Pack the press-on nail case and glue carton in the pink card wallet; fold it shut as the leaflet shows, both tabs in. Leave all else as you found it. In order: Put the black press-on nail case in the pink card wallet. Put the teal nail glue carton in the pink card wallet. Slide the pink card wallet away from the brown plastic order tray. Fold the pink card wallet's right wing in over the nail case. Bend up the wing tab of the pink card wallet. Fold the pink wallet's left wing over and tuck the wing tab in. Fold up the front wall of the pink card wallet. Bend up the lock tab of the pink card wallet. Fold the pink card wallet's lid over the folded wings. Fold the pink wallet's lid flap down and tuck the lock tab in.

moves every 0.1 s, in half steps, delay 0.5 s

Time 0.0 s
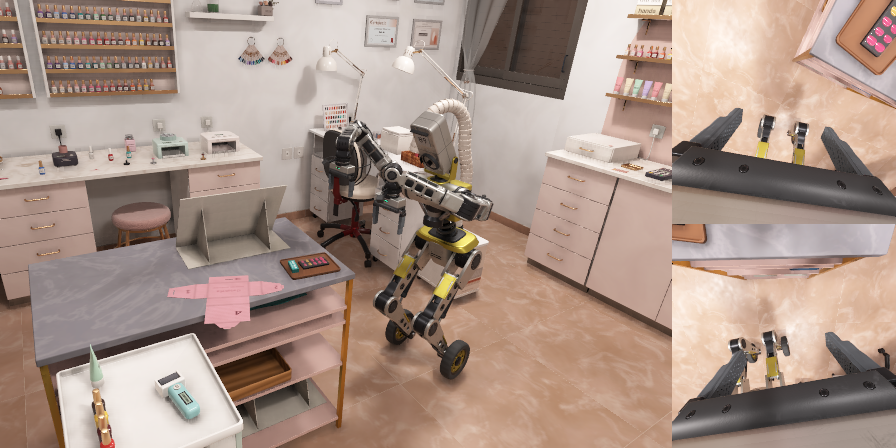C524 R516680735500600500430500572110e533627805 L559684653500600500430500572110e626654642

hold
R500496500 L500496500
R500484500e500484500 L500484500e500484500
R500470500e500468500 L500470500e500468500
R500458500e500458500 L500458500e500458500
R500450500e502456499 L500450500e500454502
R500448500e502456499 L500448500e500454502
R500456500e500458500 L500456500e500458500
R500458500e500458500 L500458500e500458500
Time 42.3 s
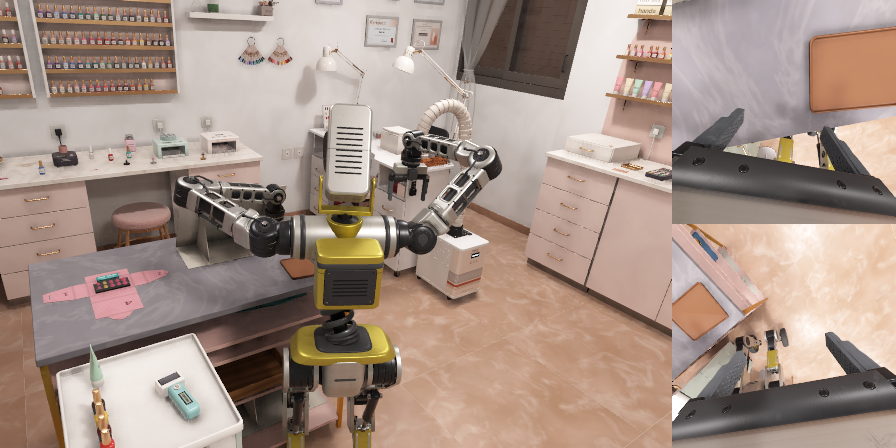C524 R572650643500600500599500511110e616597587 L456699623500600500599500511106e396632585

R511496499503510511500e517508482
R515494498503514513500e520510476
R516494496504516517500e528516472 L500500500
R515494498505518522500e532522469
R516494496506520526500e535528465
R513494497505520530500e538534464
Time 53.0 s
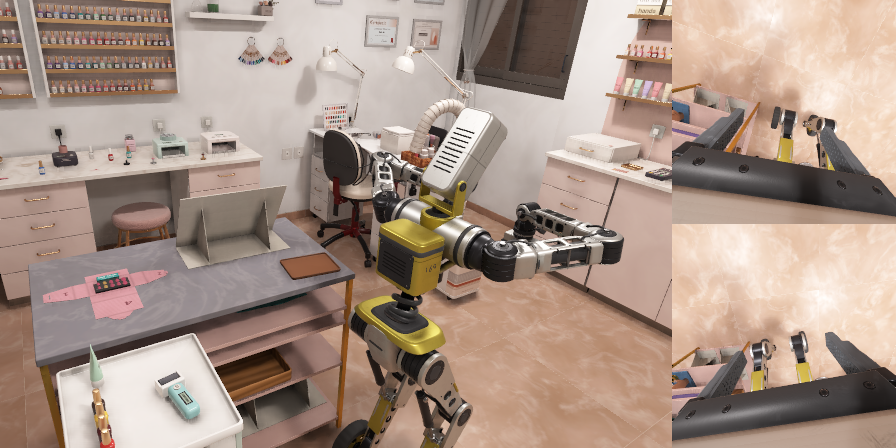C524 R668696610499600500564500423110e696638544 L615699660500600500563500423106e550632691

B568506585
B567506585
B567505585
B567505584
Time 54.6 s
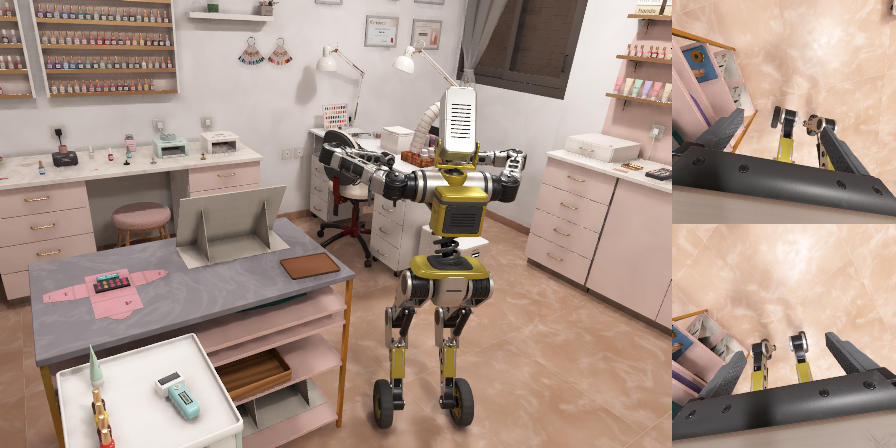C524 R632696767500600500599500512110e703638755 L561699750500600500599500512106e501632712

B534501543
R502500500 L500500500 B530501538
B526501532
B522501527
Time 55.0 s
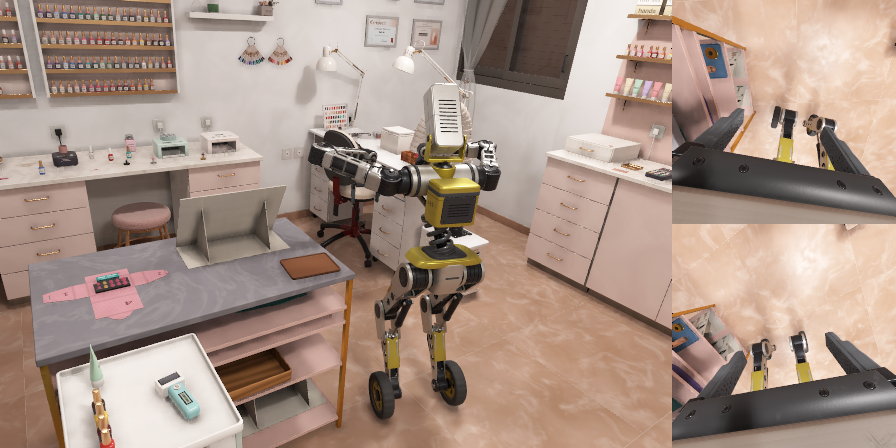C524 R609696789500600499595500530110e681638790 L543699758500600500595500530106e490632710

B518500522
L502500500 B513500517
B509500511
B504500506
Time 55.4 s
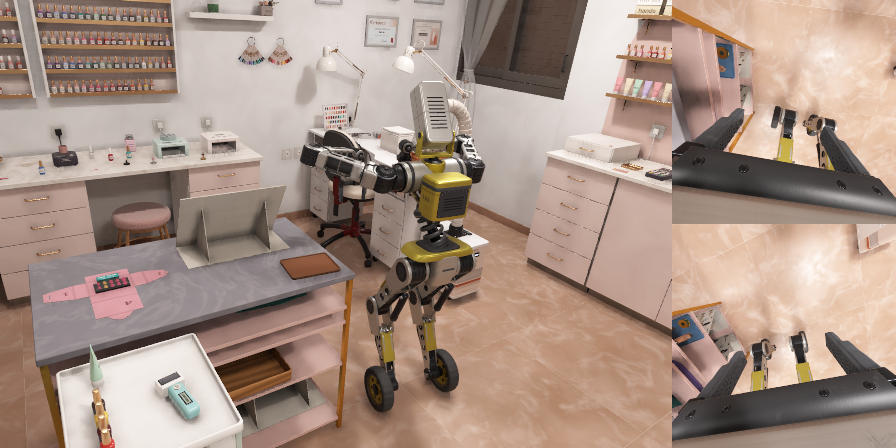C524 R589696802500600499590500543110e659638815 L528699763500600500590500544106e482632707

B504500502
B509500502
L500500502 B517500503
R500502502 B526500505
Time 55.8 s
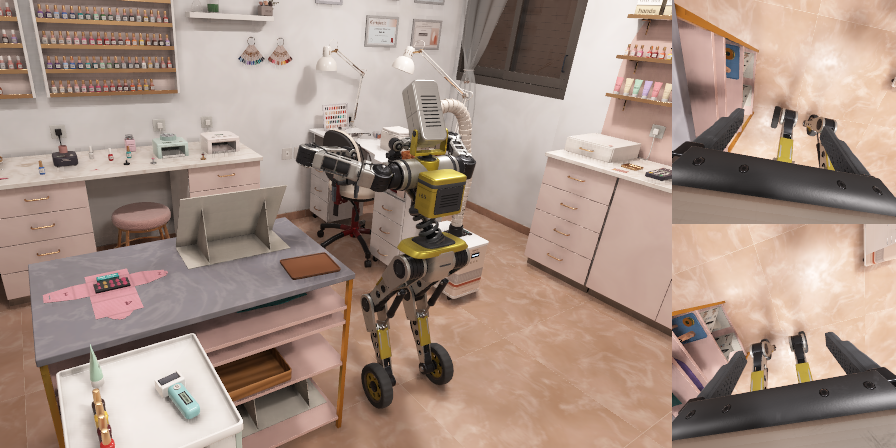C524 R581697807500600499587500549110e651638822 L521699764500600500587500549106e480632706

B535500506
B543500508
B550500510
B555501511
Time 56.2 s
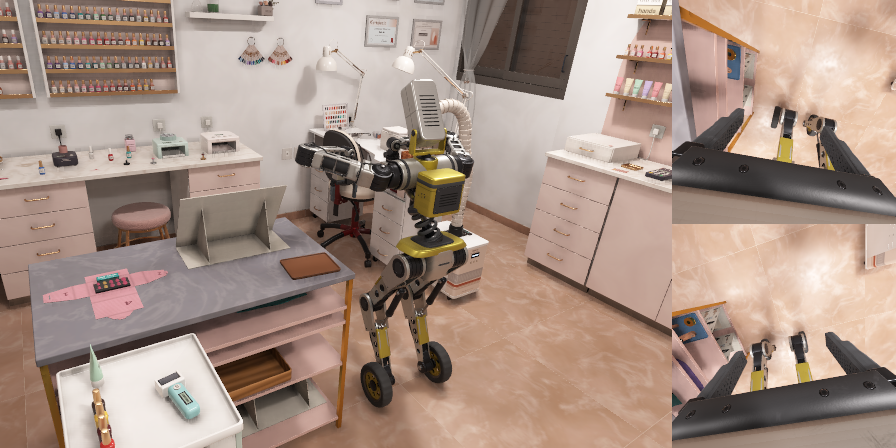C524 R578696808500600500587500550110e648638825 L520699765500600500587500550106e478632707

B560501511
B564501512
B567500513
B569501513
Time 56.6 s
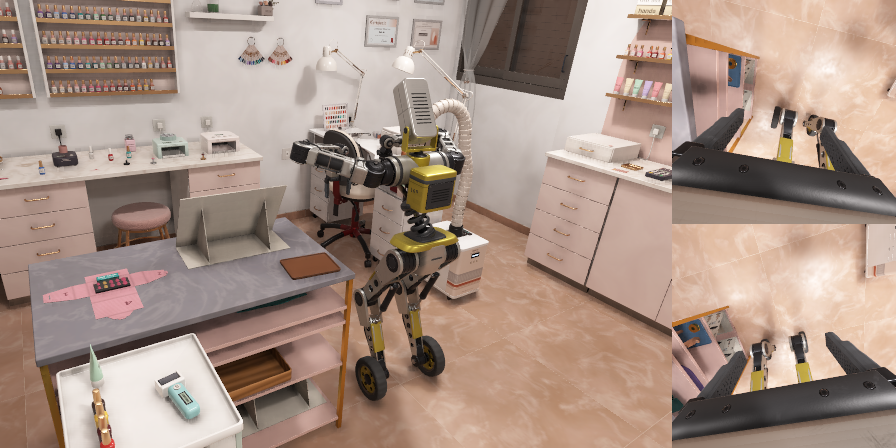C524 R570696820500600500586500551110e639638838 L512699776500600500586500551106e472632717

B570501513
B569501513
B567501513
B565501513
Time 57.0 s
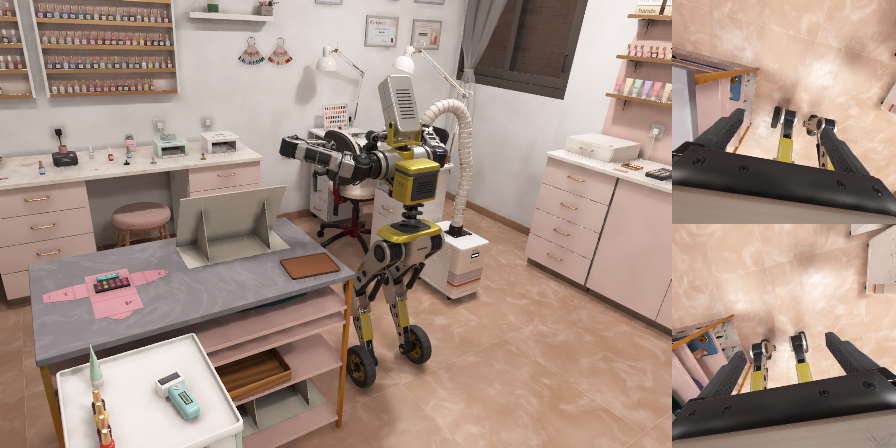C524 R553696842500600500584500554110e622638862 L496699795500600500584500554106e458632735

B562500512
B558500511
B552501510
B545501508
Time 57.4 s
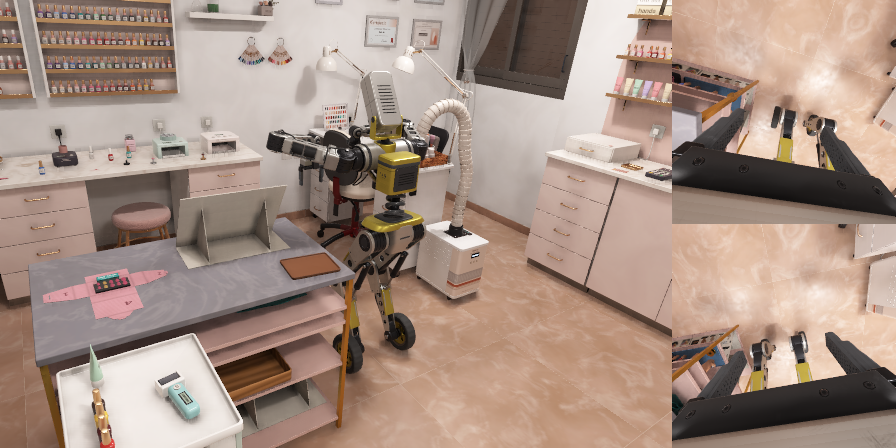C524 R532697866500600500582500558110e600638889 L478699817500600500582500558106e442632755

B537500507
B530500506
B522500504
B513500502
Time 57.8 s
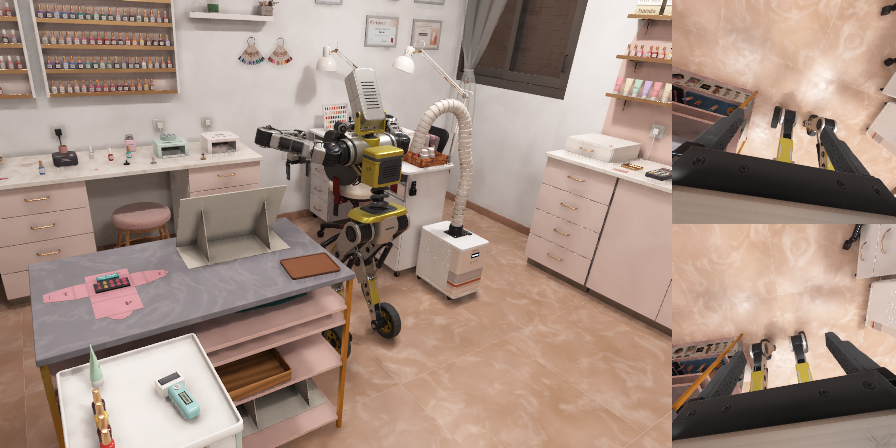C524 R513697887500600499580500561110e580638912 L460699836500600500579500561106e427632773

B505500501
B503500503
B506500506
B511500509
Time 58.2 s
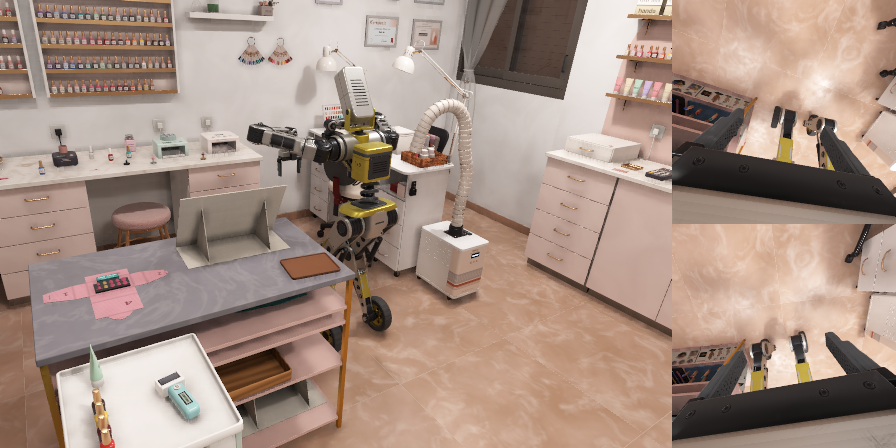C524 R500697899500600499578500562110e567638926 L449699847500600500578500562106e417632784

B516500513
B520500517
B524500521
B528501525
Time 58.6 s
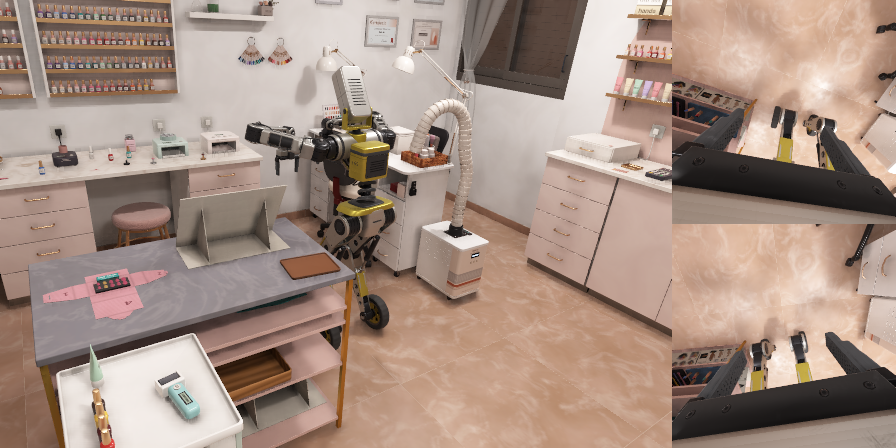C524 R498696902500600500578500563110e564638929 L446699850500600500578500563106e415632786

B532501528
R498500500 B536501531
B540501535
L500500498 B543502538
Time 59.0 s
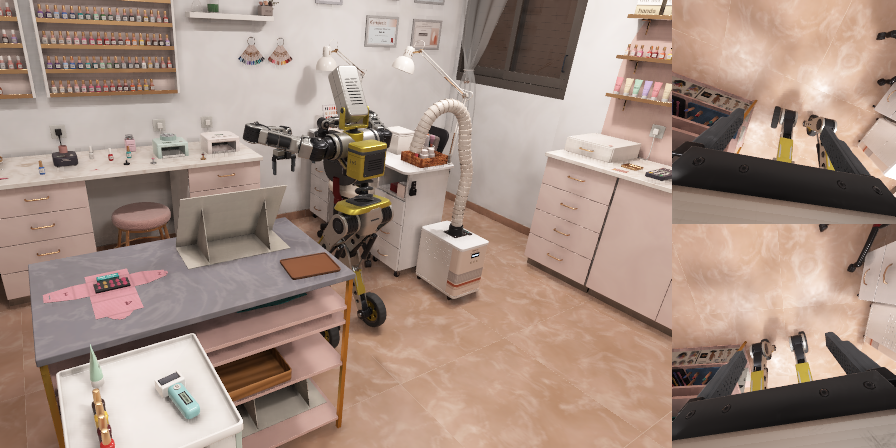C524 R490696905500600500575500566110e555638935 L441699851500600500575500566106e412632786

B546502541
L498500500 B550502544
B553502546
B556502549
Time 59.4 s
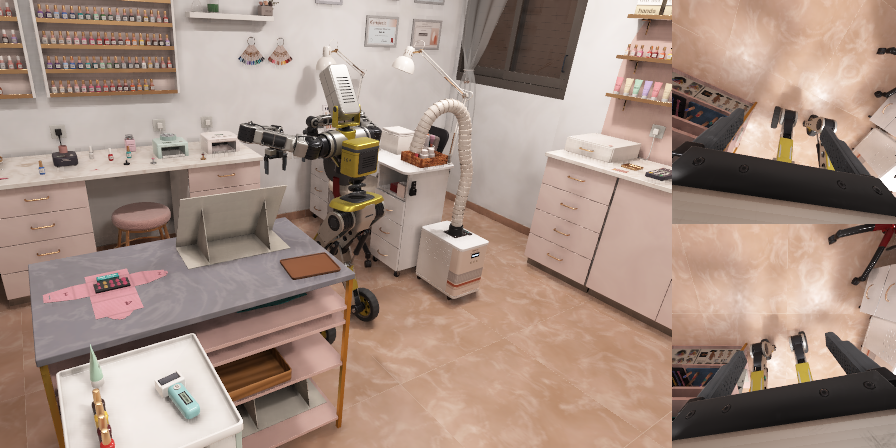C524 R473696911500600500570500572110e536638946 L429699853500600500569500572106e406632786

B559503552
B561503554
R498500500 B563503556
B566504558
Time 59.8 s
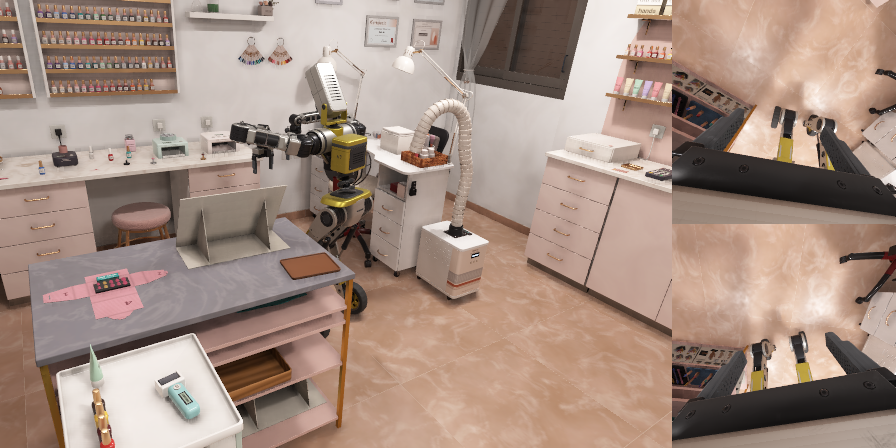C524 R448696917500600500560500580110e506638960 L411699854500600500560500580106e396632784

B568504560
B570504561
B571504563
B572504564
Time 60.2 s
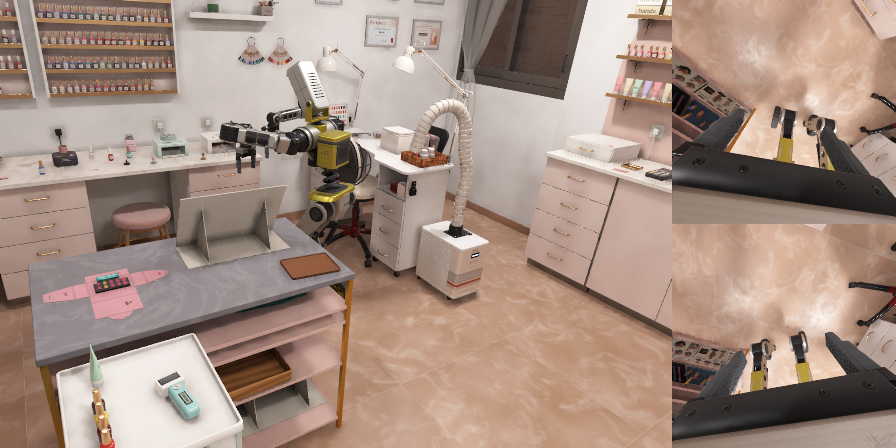C524 R415696920500600500547500588110e466638972 L389699852500600500547500588106e385632781

L500500498 B573504565
B575505565
B575505566
B575505566
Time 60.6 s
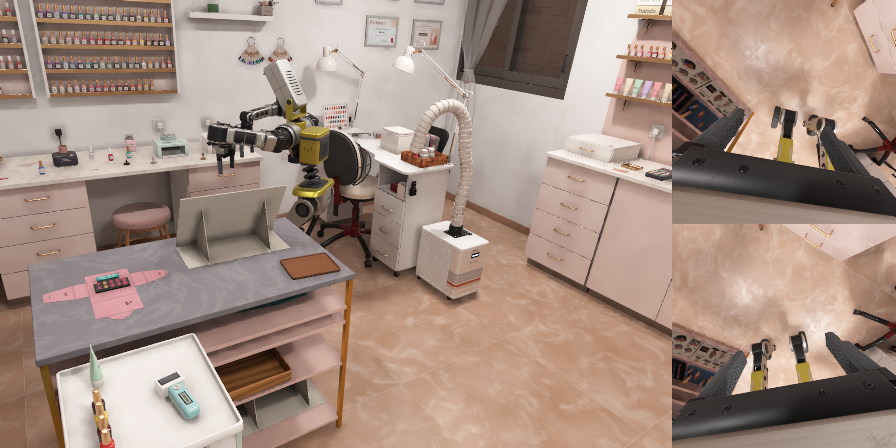C524 R377696917500600500530500595110e417638977 L364699846500600500530500595106e373632775

B575504566
B575504566
B574504566
R500500498 B573505565
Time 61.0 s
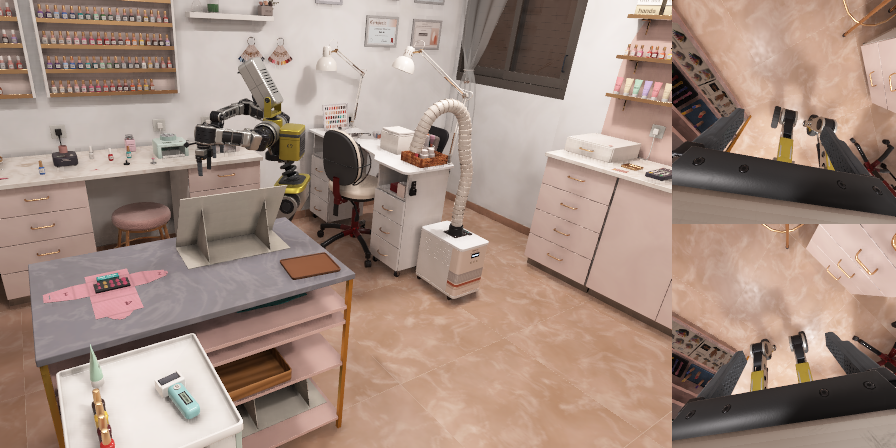C524 R337696907500600500511500599110e365638973 L338699834500600500511500599106e361632766

B573505564
B572504563
B570503561
B568503560
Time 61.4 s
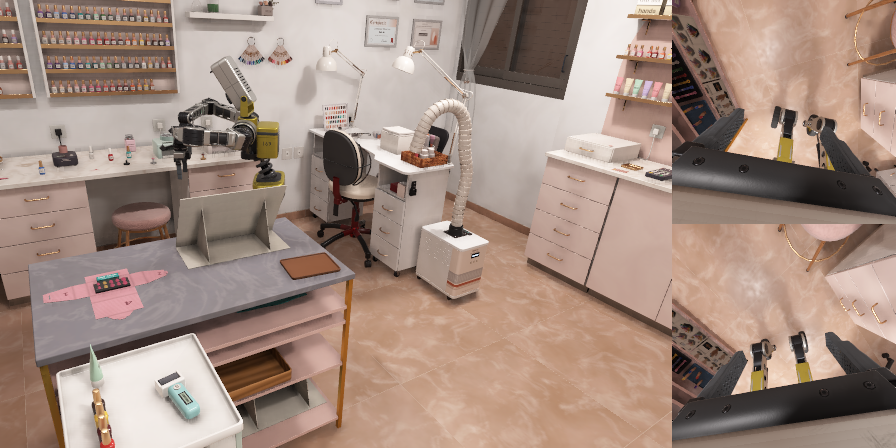C524 R299696888500600500491500600110e313638958 L315699816500600500490500600106e351632755

B566504558
B564504557
B562503555
B559503552
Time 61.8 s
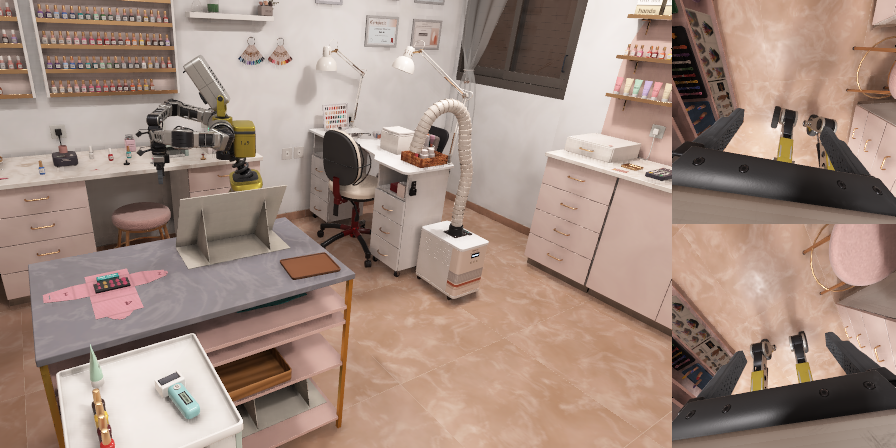C524 R267696862501600500471500596110e266638934 L296699795500600500471500596106e343632742

B556502549
B553502547
B551502545
B547502542
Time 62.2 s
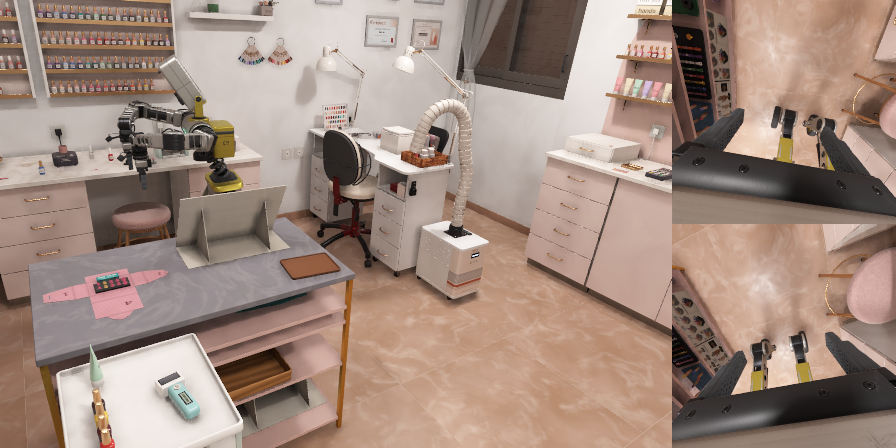C524 R242696834501600500455500589110e229638904 L283699773500600500454500589106e339632729

R500500500 B544502538
L500500502 B540501535
B536501532
R500500502 B532501529
